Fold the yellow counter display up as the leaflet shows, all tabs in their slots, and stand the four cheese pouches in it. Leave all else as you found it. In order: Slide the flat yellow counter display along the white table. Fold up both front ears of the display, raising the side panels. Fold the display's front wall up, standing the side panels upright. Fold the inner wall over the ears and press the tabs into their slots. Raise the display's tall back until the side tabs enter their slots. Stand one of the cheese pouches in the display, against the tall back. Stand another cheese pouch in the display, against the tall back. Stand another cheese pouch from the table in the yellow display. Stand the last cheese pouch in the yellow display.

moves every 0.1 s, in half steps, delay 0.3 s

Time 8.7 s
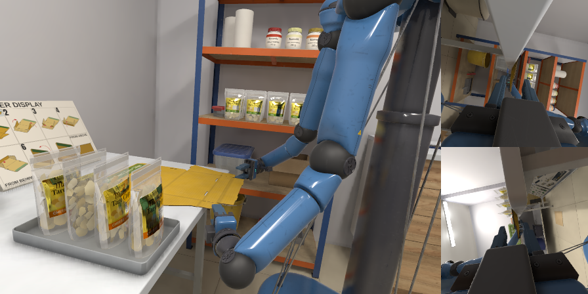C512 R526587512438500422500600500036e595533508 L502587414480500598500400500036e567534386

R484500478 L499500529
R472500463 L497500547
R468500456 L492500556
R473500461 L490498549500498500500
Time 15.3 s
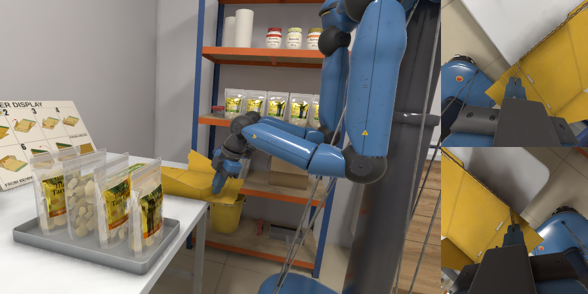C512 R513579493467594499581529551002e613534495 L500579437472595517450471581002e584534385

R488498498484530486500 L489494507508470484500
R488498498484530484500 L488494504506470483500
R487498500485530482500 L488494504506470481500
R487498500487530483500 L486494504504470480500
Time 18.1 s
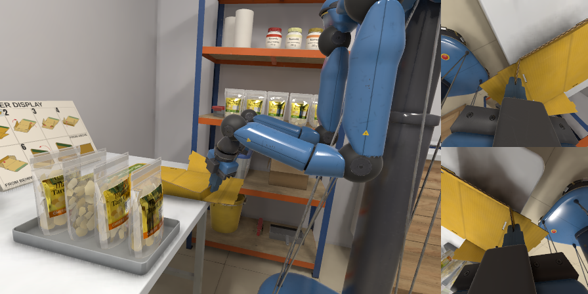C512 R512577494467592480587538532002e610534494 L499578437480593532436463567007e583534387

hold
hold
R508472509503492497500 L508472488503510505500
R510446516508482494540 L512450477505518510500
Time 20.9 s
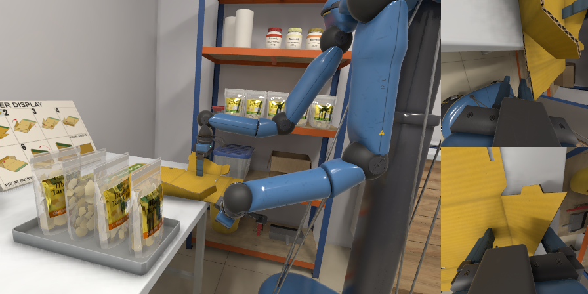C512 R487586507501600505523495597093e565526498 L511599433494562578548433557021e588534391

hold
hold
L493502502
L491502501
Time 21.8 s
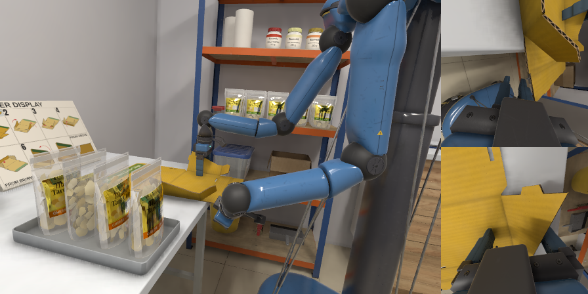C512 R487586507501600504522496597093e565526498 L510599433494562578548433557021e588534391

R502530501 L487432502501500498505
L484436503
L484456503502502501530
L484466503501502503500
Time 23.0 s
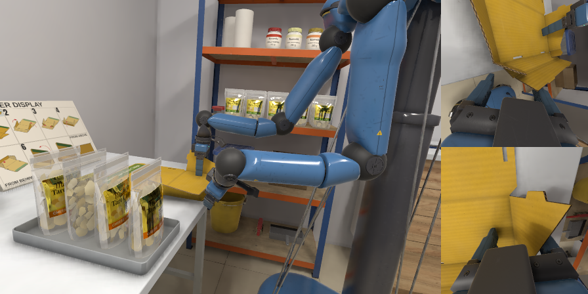C512 R485586505499600503513497599077e564526497 L502580432490566575554441560085e587534391

R504534499507476498500 L467492510506510496492
R506534500505484497500 L476492515504504493500
R508532501506492496500 L487494521504500489489
L492498525506498487500
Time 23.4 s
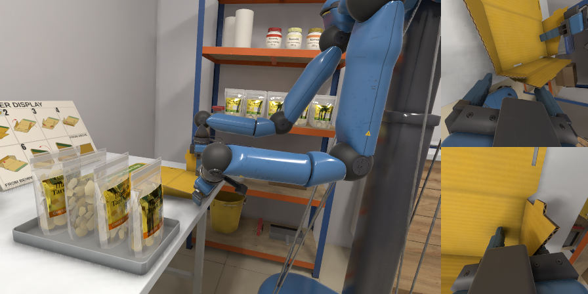C512 R483587501498600501492499600047e563525497 L494576431493565576558441556093e578535390

L491498527506498487486
L494500525504498487500
L494498525504496487500
L491500520501492485500
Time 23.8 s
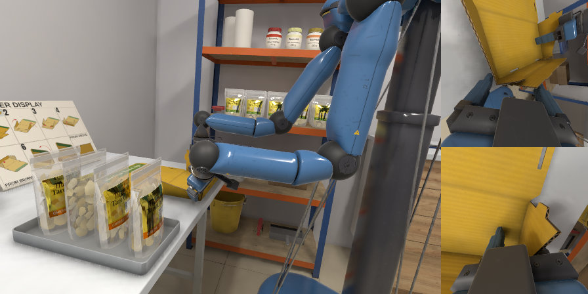C512 R482587501498600501487499599047e562525497 L491574435499562578556435552083e572535390

L487502513493486483497
L489504509489484482500
L489504507489482484497
L487504508487482483500
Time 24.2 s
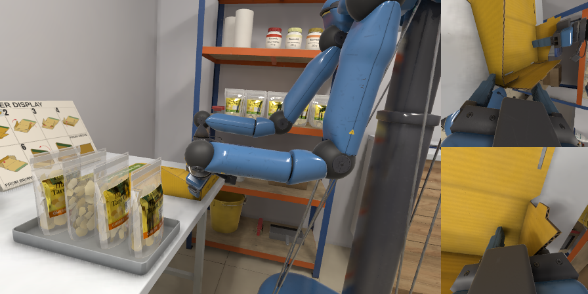C512 R482587501498600501487499599047e562525497 L491574439502561580547429553079e569534391

L487506508487482483497
L485506508484480486500
L485508508479480487496
L485510508475482486500
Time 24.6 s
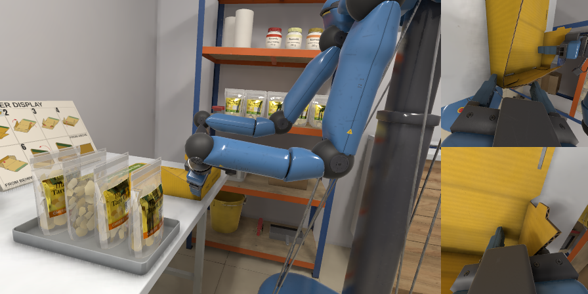C512 R482587501498600501487499599047e562525497 L489574440501567574531430564073e568534391

L487512508473484487497
L489514509472486489500
L491514508472490491515
L493514508471492492500
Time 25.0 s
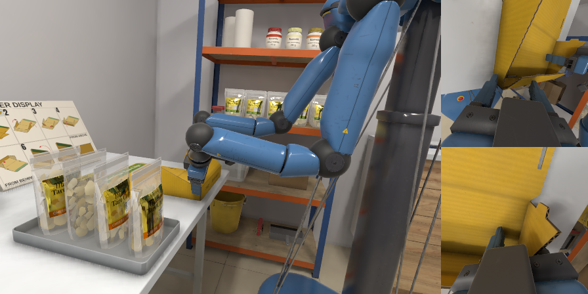C512 R482587501498600501487499599047e562525497 L488574440499578562515438577068e566534392

L496514507470494494500
L498516499478496495500
L499516491489496496500
L501514492494498498500
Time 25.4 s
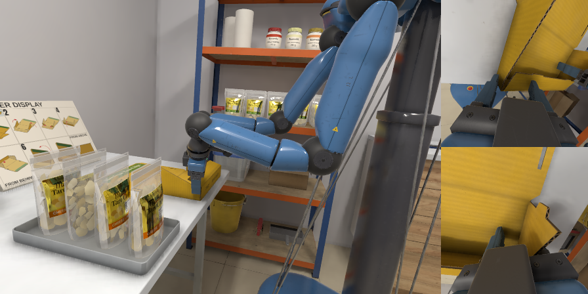C512 R482587501498600501487499599047e562525497 L486576441500590544505456590066e562533394

hold
hold
hold
hold
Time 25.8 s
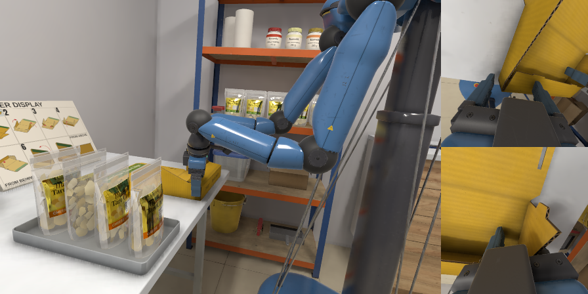C512 R482587501498600501487499599047e562525497 L486577440500593536502465593083e561533395

L501512498497486497500
L502512501497474497500
L504512501496466499500
L506512502496462499491
L508512503497460497500
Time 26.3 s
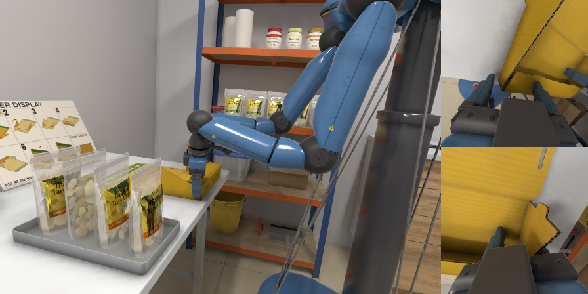C512 R482587501498600501487499599047e562525497 L487577440499593536499464593083e562533395

L507512504497460497482
L506510508499460497500
L504510512499460497481
L503512518499460497500
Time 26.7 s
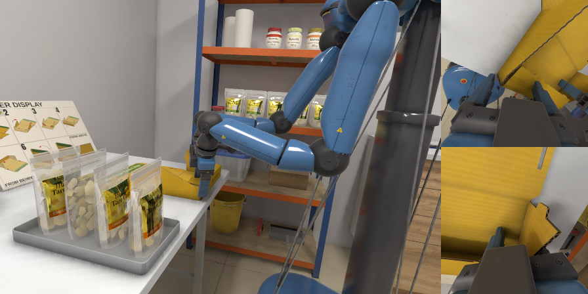C512 R482587501498600501487499599047e562525497 L489577441490593534474464590083e568534394

L499512523498462499489
L496512524499464497500
L496514526501464498496
L495516522499462497500
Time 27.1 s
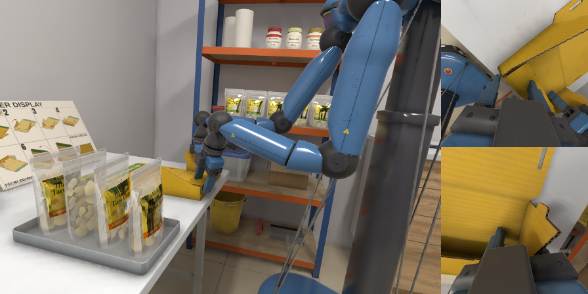C512 R482587501498600501487499599047e562525497 L490577443480593530448464577057e572535392

L496516520499462497497
L494518517499462497500
L492518516497464495500
L491516514497464495500
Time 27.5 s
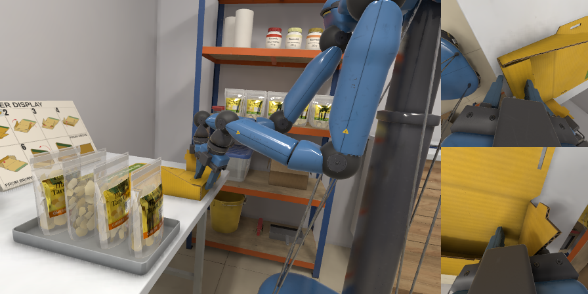C512 R482587501498600501487499599047e562525497 L490576447472593523428463559047e573535392

L492516510497464495496
L496520507495474490500
L494522506495486484495
L494526504496490482500
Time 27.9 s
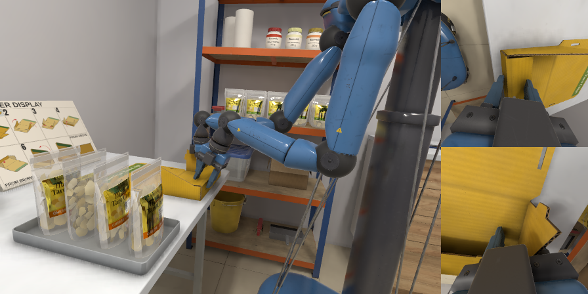C512 R482587501498600501487499599047e562525497 L489577450467593514414464537045e571534394

L494528504496492480494
L497526503494496479500
L497522501494500479493
L500520500494500479500
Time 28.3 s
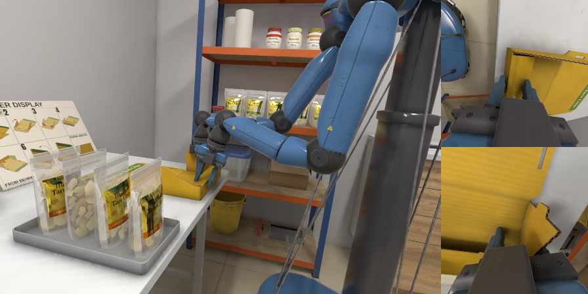C512 R482587501498600501487499599047e562525497 L490579450474596507407474525039e566534398

L500518500495500477490
L503518499494500473500
L502516501493500470490
L503514499496500480490
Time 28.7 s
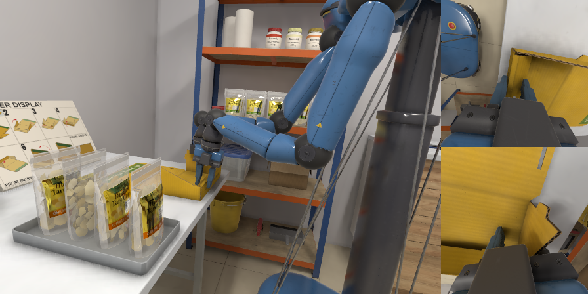C512 R482587501498600501487499599048e562525497 L490580450489599502403489524031e560532402

L498512499498500493490
L498510499497500495490
L498510499498500493491
L500506500497500491491
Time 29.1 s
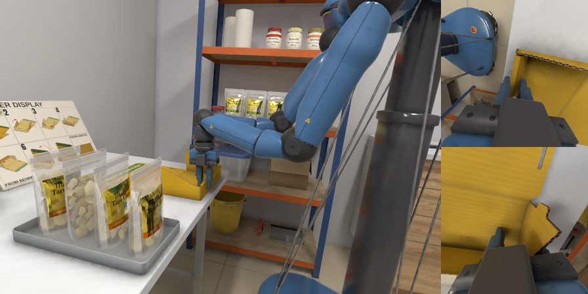C512 R482587501498600501486499599048e562525497 L492581450508600498403508524020e553530406

L503504499496500486491
L503500499497500484500
L503500499496500486500
L500500500497500489500
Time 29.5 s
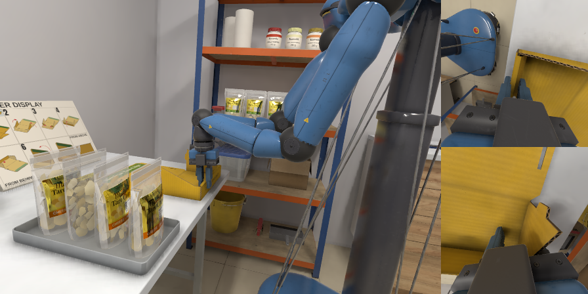C512 R482587501498600501486499599048e562525497 L492581450510599497403511524018e552530407

hold
hold
hold
L498498499
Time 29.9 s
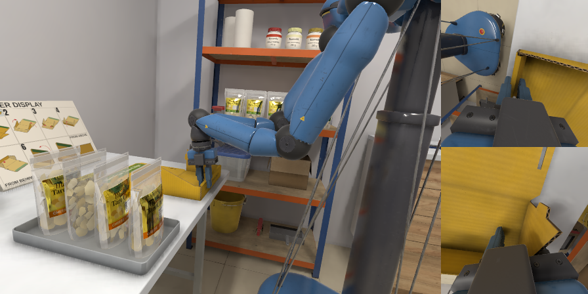C512 R482587501498600501486499599048e563525497 L493581450517599496404517524017e549529408

L497494501
L496494501
L493494502501500498494
L493494502500500500494
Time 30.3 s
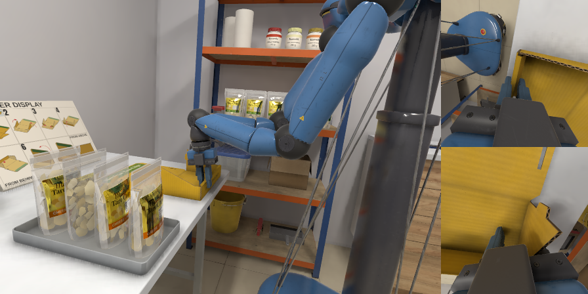C512 R482587501498600501486499599048e563525497 L493581450517598496404518524015e549529408

L493494502500500500494
hold
hold
hold
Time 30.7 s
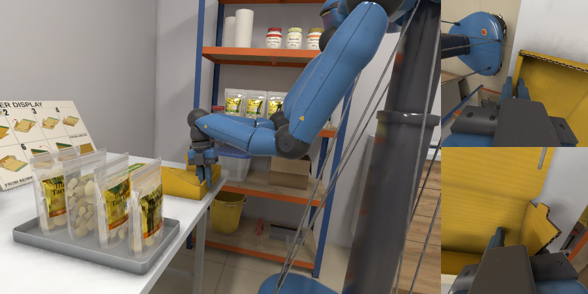C512 R482587501498600501487499599048e563525497 L493581450518598496405518524013e549529408

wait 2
R510524501 L496506501498500487500
R513508500507498498512 L497514501494500479500
R520474498508504496500 L497516501
R530436493505512497500 L496516501498498493493
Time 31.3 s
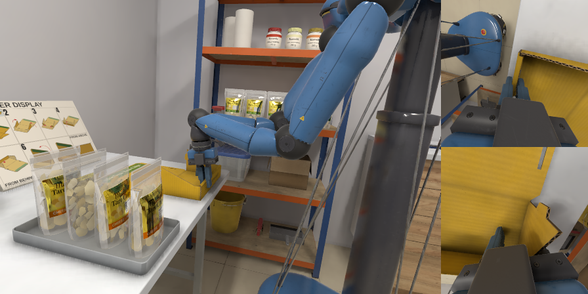C512 R482587501498600501487499599048e563525497 L493581450517598496404518524012e549529408

R542418489504516499500 L501514498499498496493
R559432486504518499500 L501514498499498497493
R570470485503520499500
R570506485503518499500
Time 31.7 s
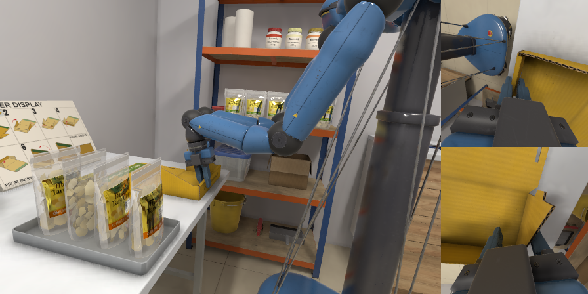C512 R485582501500600503490497599056e566527496 L493581450525597494406526524014e545527411

R545528492501512498500
R515536499
R502536501
R501544503 L501514498499498497517
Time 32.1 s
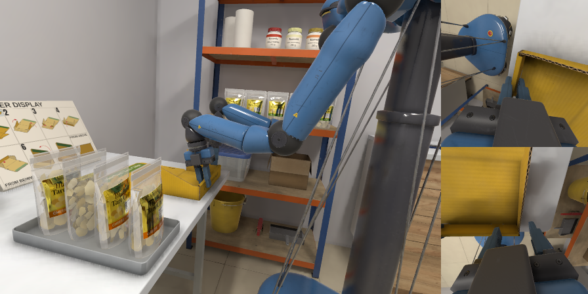C512 R500572497500600505505495600060e578531495 L493581450526596494407526524014e545527411

R501546503
hold
hold
hold
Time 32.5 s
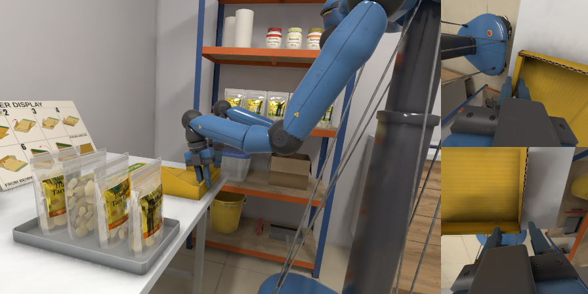C512 R502574497499600503507497600058e580531495 L493581450525597494406526524015e545526411

hold
hold
hold
L493506502
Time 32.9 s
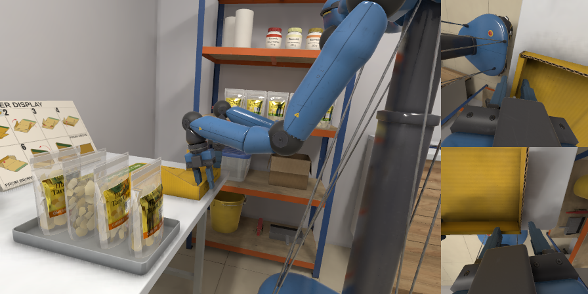C512 R502575497499600501506499600058e580532495 L494583450526596494406527523031e545527411

hold
hold
hold
R503512503 L491508501504502514500
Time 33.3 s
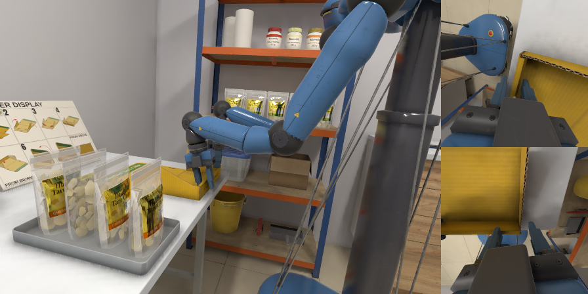C512 R502575497499600501506499600058e580532495 L494583450526596493406527523031e545527411

R504486508 L489512503508502528500
R500478532501504503500 L491512503508502534500
R500478557491506510500 L493506502508500534468
R504484565482508515500 L499502502506500521500
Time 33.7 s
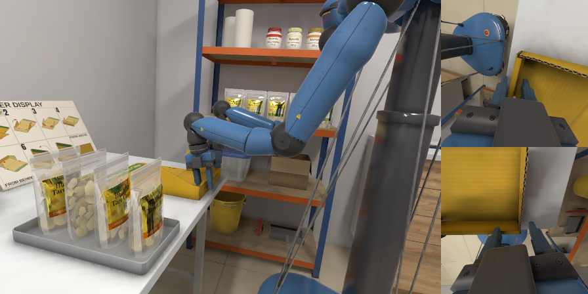C512 R502574497500600502507498600060e580532495 L492584450519598495405520524031e546528410

R499486561476510515460
R484492556473512517460
R468496551473512517460 L498504499500500500500
R455500540473510517460
